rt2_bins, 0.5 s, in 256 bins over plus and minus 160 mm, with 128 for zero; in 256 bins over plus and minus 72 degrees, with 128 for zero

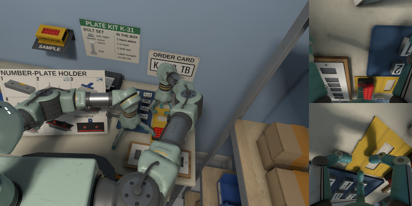R 584 -329 6, -21 2 -98, -97 11 21, 44, tips 0 -31 133, 26 15 132, -26 14 133. L 435 -176 26, 0 -2 -100, 92 39 -1, 142, tips 0 109 127, 94 -55 130, -95 -56 129. Base. Camera -55 -214 800, 66 -8 -75, -1 -100 9

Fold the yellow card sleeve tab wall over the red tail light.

0 134 127 134 128 128 128 177 128 128 128 128 128 128 128 128 128 128 128 124 128 128 128 0 128 128 128 128 128 128 128 129 129 128 128 128
